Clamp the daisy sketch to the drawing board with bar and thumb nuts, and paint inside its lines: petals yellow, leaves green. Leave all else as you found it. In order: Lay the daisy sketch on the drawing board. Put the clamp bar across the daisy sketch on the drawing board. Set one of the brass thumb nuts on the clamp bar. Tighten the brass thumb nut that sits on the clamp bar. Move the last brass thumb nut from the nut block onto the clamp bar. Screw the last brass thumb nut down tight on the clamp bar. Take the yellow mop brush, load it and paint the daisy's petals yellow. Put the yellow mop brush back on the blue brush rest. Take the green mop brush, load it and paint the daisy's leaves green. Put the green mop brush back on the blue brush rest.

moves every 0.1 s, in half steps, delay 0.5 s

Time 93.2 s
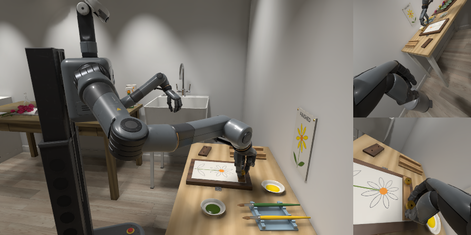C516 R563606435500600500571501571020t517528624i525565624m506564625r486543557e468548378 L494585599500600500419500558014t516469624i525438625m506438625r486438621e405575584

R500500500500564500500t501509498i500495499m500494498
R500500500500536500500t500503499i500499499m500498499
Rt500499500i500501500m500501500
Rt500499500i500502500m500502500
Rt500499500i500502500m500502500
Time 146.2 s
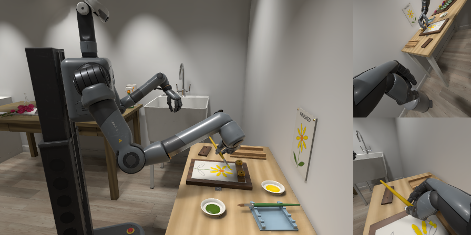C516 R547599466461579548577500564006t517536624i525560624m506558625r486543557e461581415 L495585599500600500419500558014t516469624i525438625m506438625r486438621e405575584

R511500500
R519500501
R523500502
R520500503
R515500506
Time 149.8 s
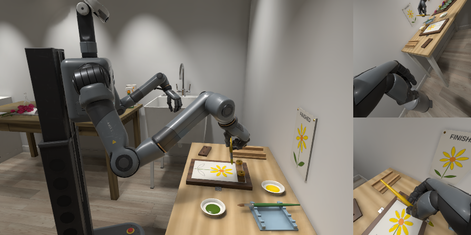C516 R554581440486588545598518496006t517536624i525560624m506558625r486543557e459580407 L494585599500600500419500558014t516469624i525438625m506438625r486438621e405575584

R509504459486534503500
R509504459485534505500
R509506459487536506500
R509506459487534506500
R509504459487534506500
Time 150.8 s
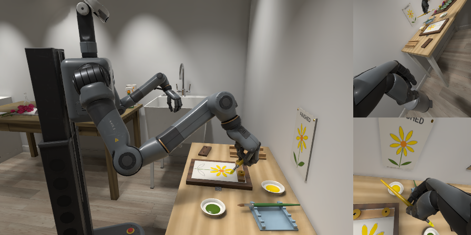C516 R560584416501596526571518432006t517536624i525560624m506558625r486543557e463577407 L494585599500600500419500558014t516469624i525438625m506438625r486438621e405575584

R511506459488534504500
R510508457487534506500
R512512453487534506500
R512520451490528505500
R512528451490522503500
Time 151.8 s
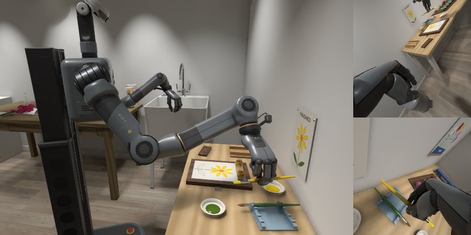C516 R565589393501600503517503402006t517536624i525560624m506558625r486543557e475570409 L494585599500600500419500558014t516469624i525438625m506438625r486438621e405575584

R500506496
hold
R500498500498502499500
hold
R500500500500500500500
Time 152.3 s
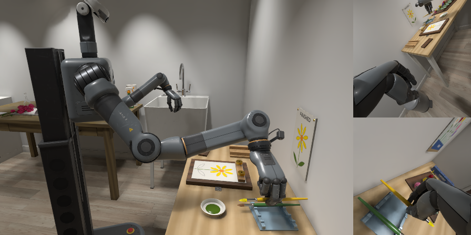C516 R568598382500600500509500400006t517536624i525560624m506558625r486543557e477568407 L494585599500600500419500558014t516469624i525438625m506438625r486438621e405575584

R500502500
R504514500
R507530498
R507538498
R507536498
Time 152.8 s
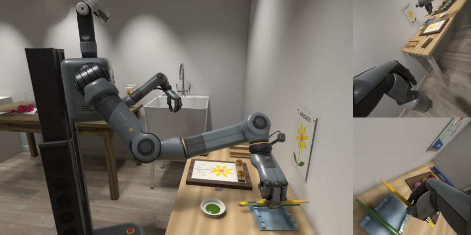C516 R568598381500600500509499400006t517536624i525560624m506558625r486543557e477568408 L494585599500600500419500558014t516469624i525438625m506438625r486438621e405575584

R505528498
R503522499
R500520500503498499500
R499518502
R500512500500500500500
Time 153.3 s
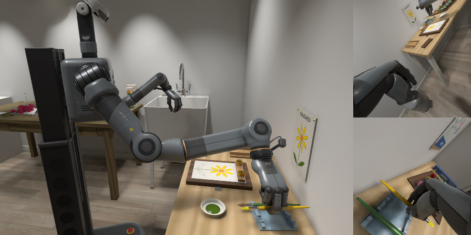C516 R569604381500600500509500400006t517536624i525560624m506558625r486543557e477568409 L494585599500600500419500558014t516469624i525438625m506438625r486438621e405575584

R500504500
hold
hold
Rt501512496i500494498m500493497
Rt500504499i500498499m500498499
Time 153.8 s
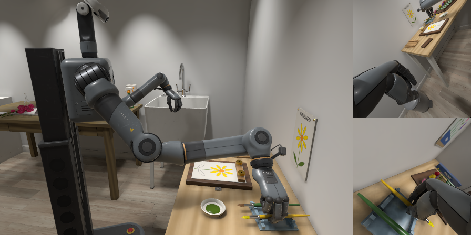C516 R570611381500600501510501400006t517536624i525560624m506558625r486543557e477569410 L494585599500600500419500558014t516469624i525438625m506438625r486438621e405575584

Rt500499500i500501500m500501500
Rt500499500m500501500
Rt500499500i500502500m500502500
Rt500498500i500503500m500502500
Rt500494500i501506500m500506500r500499502
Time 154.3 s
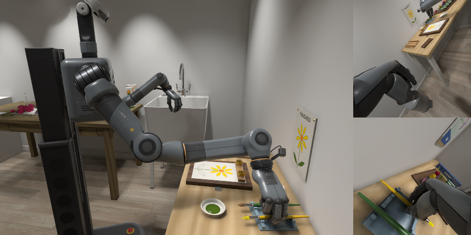C516 R570611381500600500510500400007t517536624i525560624m506558625r486543557e477569410 L494585599500600500419500558014t516469624i525438625m506438625r486438621e405575584

Rt500491500i501509501m500509500r500499505
Ri501506501r500498506
Ri500502500r500498506
Rr500499505
hold
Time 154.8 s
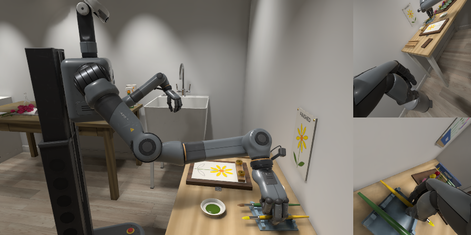C516 R570611381500600500510500400013t517533624i525563624m506561625r486543557e477569410 L494585599500600500419500558014t516469624i525438625m506438625r486438621e405575584

R500498500r500500502
R500488500
R500476500e502494490
R500468500
R500464500
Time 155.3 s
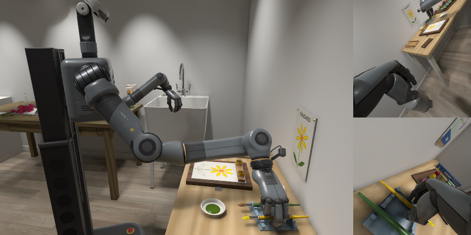C516 R570611381500600500510500400028t517524624i526569624m506569625r487540565e477569410 L494585599500600500419500558014t516469624i525438625m506438625r486438621e405575584

R501452498
R500444500
R500448500
R500464500
R500482500
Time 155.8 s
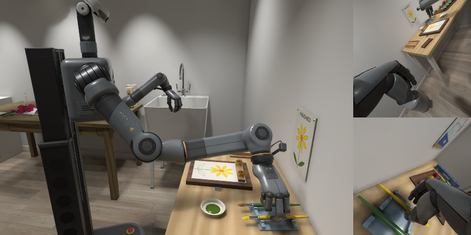C516 R570606381500600500509500400028t517524624i526569624m506569625r487540566e477568408 L494585599500600500419500558014t516469624i525438625m506438625r486438621e405575584

R500494500
hold
hold
R500514517500504500500
R501528537500508500500
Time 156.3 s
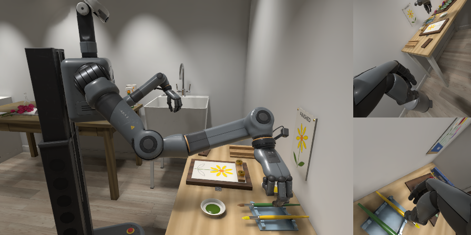C516 R570594381501600501509500400028t517524624i526569624m506569625r487540566e479566407 L494585599500600500419500558014t516469624i525438625m506438625r486438621e405575584

R500538549499510502500
R502538552499510502500
R501538543500508500500
R499534532500506500500
R498530516
R500528506
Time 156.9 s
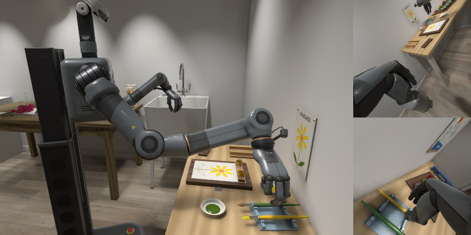C516 R570598386500600500505500400028t517524624i526569624m506569625r487540566e480567411 L494585599500600500419500558014t516469624i525438625m506438625r486438621e405575584

R500526500
R500524500
R500514500
hold
hold
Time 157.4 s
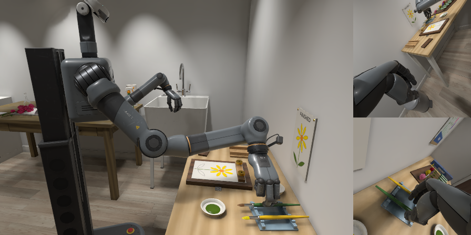C516 R570607395500600500500500400028t517524624i526569624m506569625r487540566e480568417 L494585599500600500419500558014t516469624i525438625m506438625r486438621e405575584

Rt500507499i500496500m500494499
hold
Rt500506500i500496500m500494500
Rt500504500i500496500m500495500
Rt500503500i500496500m500495500
Rt500504500i500496500m500495500
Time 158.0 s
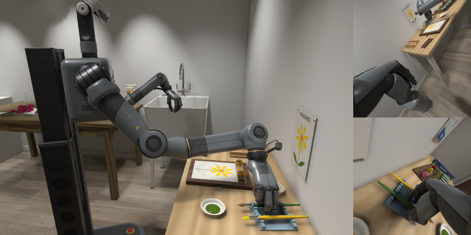C516 R570611395500600500500500400028t517524624i526569624m506569625r487540566e480569417 L494585599500600500419500558014t516469624i525438625m506438625r486438621e405575584

Rt500504500i500496500m500495500
Rt500502500i500496500m500497500
Rt500499500i500495500m500500499
Rt500505499i500499500m500497499
R500502500t501512496i500497498m500494497r500500498
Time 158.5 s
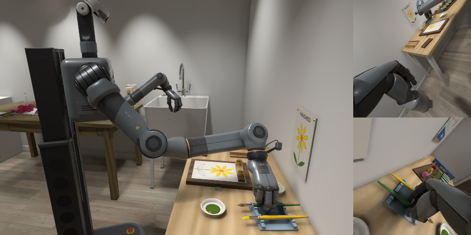C516 R570611395500600500500500400012t517533624i525562624m506560625r487540566e480569417 L494585599500600500419500558014t516469624i525438625m506438625r486438621e405575584

Rt502519494i500495498m500492497r500500497
R500496500i499493497m500492496
R500486500t502517494m500491496r500500497
R500476500i499492497r500500497
R498474499r500500497
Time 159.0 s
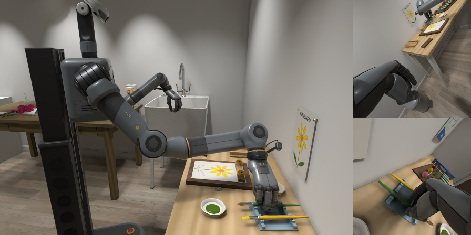C516 R570611395500600500500500400009t516533624i525558625m506558625r487540566e480569417 L494585599500600500419500558014t516469624i525438625m506438625r486438621e405575584

R494466500r500500497
R487456501
R484452502r500501497e495500485
R484456502
R491470501
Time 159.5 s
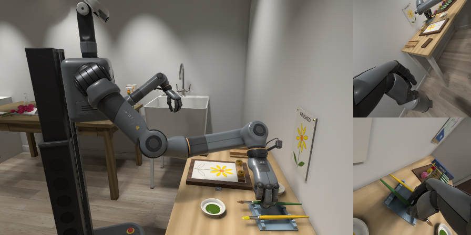C516 R570608395500600500500500400006t517536623i525559624m506558625r487540562e480568417 L494585599500600500419500558014t516469624i525438625m506438625r486438621e405575584

R497488501r500501499
hold
R500500500
hold
R496498500503496497500
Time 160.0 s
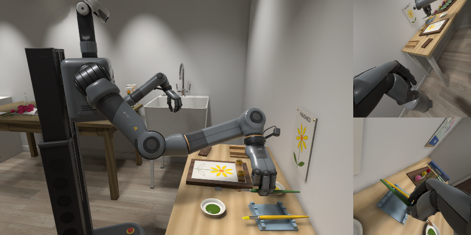C516 R567596395500600500500500400006t517536623i525559624m506558625r487541557e479569414 L494585599500600500419500558014t516469624i525438625m506438625r486438621e405575584

R491496501507490492500
R484496502511484489500
R478494502514478486500
R476494501516474485500
R476494501517472483500
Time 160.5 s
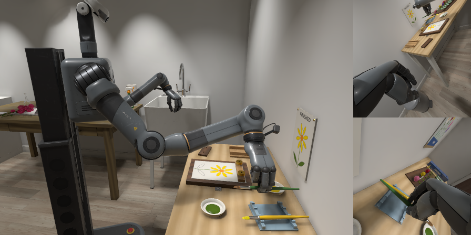C516 R567596395501600501501501400006t517536623i525559624m506558625r487542557e478569414 L495585599500600500419500558014t516469624i525438625m506438625r486438621e405575584

R477494504517474483500
R478494502516474485500
R478492502516474485500
R476492501517474483500
R478494502517474483500
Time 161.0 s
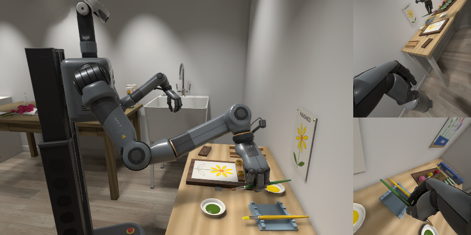C516 R562594396511599513520511403006t517536623i525559624m506558625r487542557e468575409 L494585599500600500419500558014t516469624i525438625m506438625r486438621e405575584

R478494502517474483500e452510486
R478494502516474485500
R478494500516474485500
R478494502517474483500
R478496502517474483500
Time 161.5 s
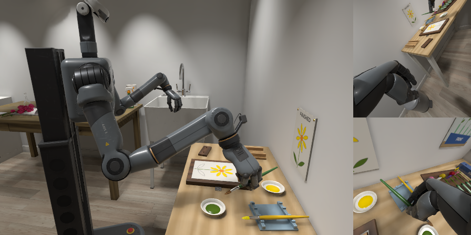C516 R555592398520592535549521416006t517536623i525559624m506558625r487542557e451582405 L494585599500600500419500558014t516469624i525438625m506438625r486438621e405575584

R478496502517474483500
R480494503517474483500
R480494503517474483500
R480494501516474485500
R480494501516474485500
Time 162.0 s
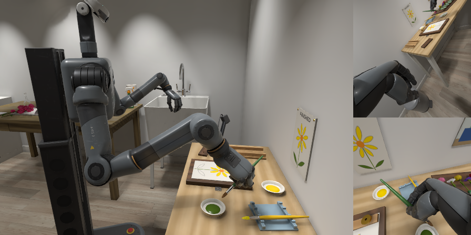C516 R549590400522581554572524435006t517536623i525559624m506558625r487542557e439584403 L494585599500600500419500558014t516469624i525438625m506438625r486438621e405575584

R480494503517474483500
R480496503519474484500
R480496503518472486500
R481494504516472485500
R481494504517474483500
